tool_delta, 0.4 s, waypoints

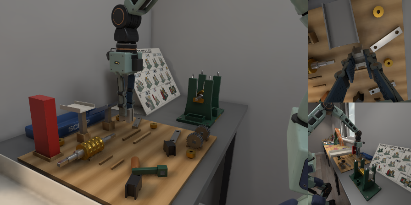R -84 221 682, -1 100 -1, 48 1 88, 22. Base. Camera 312, 1 28 96, 100 -3 0

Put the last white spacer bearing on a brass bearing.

R431611418500499501490 B500500500
